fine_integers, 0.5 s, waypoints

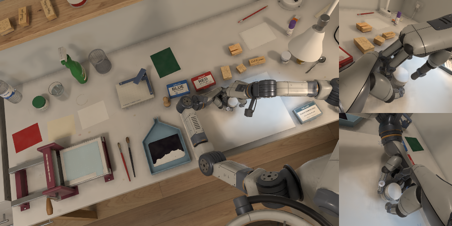R 450 125 52, 1 0 -100, 75 66 1, 51, tips 15 15 124, 23 79 125, 5 84 126, -10 40 66, -21 39 59. L 456 129 26, -52 -66 -54, -78 62 0, 35, tips 15 -21 124, 24 -70 125, 7 -71 126, -10 -43 56, -22 -42 51. Camera 19 380 1171, 39 1 -92, -30 -94 -14
45046,12491,5161,12937,28552,76,5112,1502,1521,12439,2325,7863,12530,456,8403,12594,-950,3991,6583,-2115,3901,5937,45575,12911,2648,9553,-19710,5155,3467,1469,-2108,12438,2398,-7004,12537,701,-7147,12553,-1004,-4268,5552,-2160,-4193,5052

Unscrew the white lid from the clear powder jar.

45285,12560,5127,12752,28734,46,4326,1552,2399,12340,2325,7513,12530,603,8033,12500,-953,4000,6417,-2087,3930,5850,45407,12730,2466,9648,-19845,5198,1881,1735,-5458,11339,2205,-5398,12088,610,-5395,12005,-1004,-4268,5652,-2160,-4192,5152
